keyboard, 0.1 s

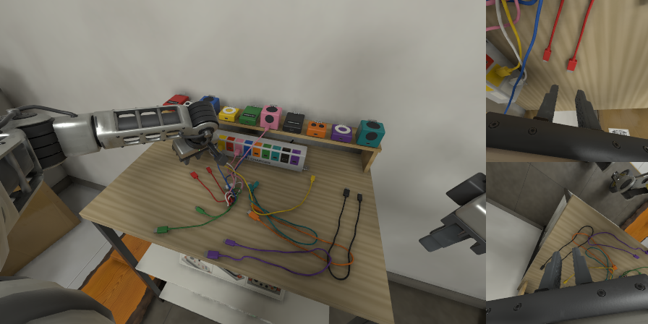R 300 309 165, -8 98 16, -89 0 -45, 19. L -154 422 486, -32 87 38, -77 0 -64, 29. Base. Head 25 42. Camera 503, 0 67 74, 100 0 0

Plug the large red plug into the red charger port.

L> f14 s1 q1
